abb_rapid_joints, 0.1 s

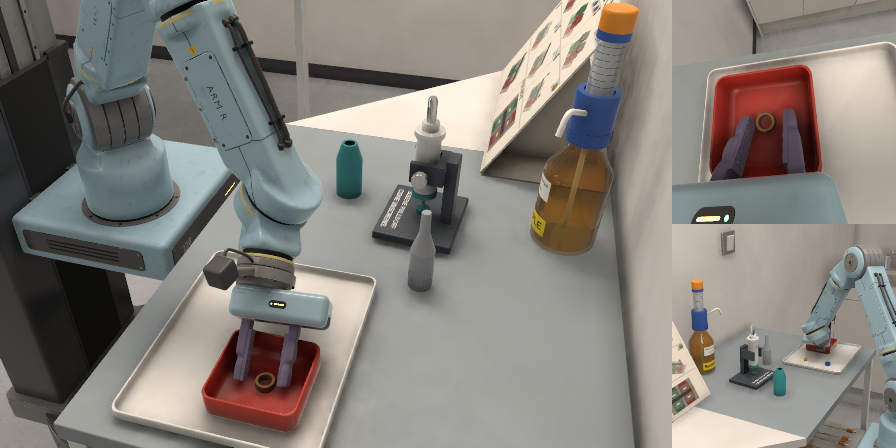R joints 40 34 10 118 -116 52 -53, 449 -390 22, 7 -78 -62, -100 -9 0, 34. Torso joints 377. Camera 664 -800 544, -22 78 -59, 96 28 0
MoveAbsJ [40.4,33.7,10.1,117.9,-115.8,51.7,-52.5], vmax, fine, tool0;
g_MoveTo 34.4;
Set_torso [376.7];

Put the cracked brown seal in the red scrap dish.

MoveAbsJ [40.4,33.5,10.2,117.9,-115.3,51.5,-53.0], vmax, fine, tool0;
g_MoveTo 34.5;
